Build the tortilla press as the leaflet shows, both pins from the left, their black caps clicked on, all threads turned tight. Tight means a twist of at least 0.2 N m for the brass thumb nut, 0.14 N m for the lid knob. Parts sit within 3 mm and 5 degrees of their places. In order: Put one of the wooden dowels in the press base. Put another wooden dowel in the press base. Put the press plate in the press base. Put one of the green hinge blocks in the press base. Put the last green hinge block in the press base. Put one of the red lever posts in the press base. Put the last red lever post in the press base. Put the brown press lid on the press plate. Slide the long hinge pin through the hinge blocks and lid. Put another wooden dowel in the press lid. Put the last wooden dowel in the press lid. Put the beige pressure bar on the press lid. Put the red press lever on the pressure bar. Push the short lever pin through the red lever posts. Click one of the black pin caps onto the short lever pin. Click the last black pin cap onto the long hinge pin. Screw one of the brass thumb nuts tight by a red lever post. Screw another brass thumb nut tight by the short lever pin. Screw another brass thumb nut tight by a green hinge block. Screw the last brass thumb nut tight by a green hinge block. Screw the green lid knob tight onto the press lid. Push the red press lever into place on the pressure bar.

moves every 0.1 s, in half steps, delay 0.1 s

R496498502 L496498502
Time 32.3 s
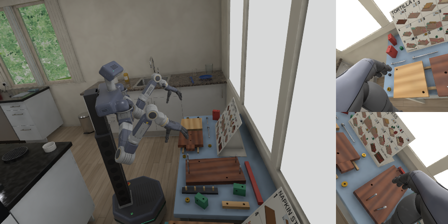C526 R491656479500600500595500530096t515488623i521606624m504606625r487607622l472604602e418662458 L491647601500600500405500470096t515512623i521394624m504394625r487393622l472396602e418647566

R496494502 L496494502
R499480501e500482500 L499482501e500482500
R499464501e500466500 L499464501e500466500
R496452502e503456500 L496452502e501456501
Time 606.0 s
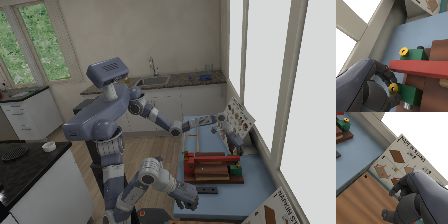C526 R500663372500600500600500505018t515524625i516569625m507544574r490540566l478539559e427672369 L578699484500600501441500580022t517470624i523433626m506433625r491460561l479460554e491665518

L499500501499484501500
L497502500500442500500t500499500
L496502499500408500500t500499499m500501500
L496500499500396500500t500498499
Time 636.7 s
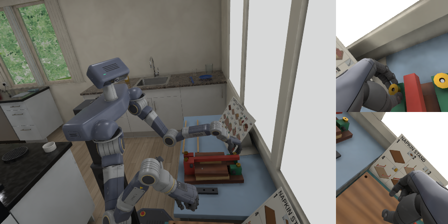C526 R500663372500600500600500505018t515524625i516569625m507544574r490540566l478539559e427672369 L578700485500600501402500479016t522469623i523437625m505439624r490459557l478459552e481672506

Lt495473488i498516495m500511495
Lt495470486i498517494m500512494r500499499l500499499
Lr500499499
hold
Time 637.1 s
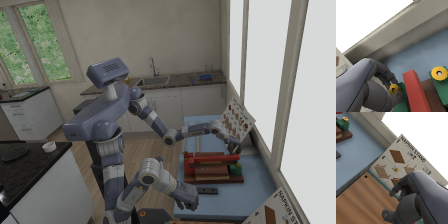C526 R500663372500600500600500505018t515524625i516569625m507544574r490540566l478539559e427672369 L578700485500600500401500486014t523468623i523437625m505440624r490458556l478458551e481673507

L499498501500516500500t495471487
L497498503500542500500
L499496504500544500500
L500496503500524500500t492472487m501513494
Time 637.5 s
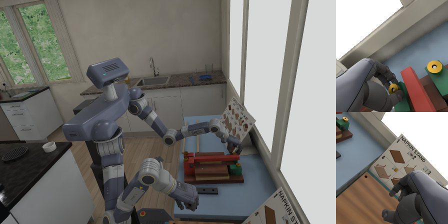C526 R500663372500600500600500505018t515524625i516569625m507544574r490540566l478539559e427672369 L578700485500600500400500505012t525466623i524438625m504440624r490457556l478458551e481673508

L499496501
Lt488473487m501511495
hold
hold
L499496501500514500500t486473487
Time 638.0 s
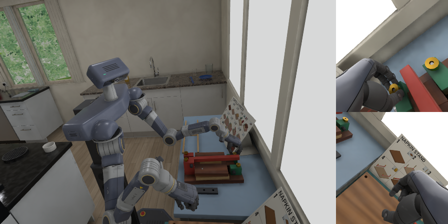C526 R500663372500600500600500505018t515524625i516569625m507544574r490540566l478539559e427672369 L578700485500600501401500510011t526466622i523438625m504441624r490457556l478458551e481673510

L499496501500526500500
L499496501500520500500
Lt485472487
hold
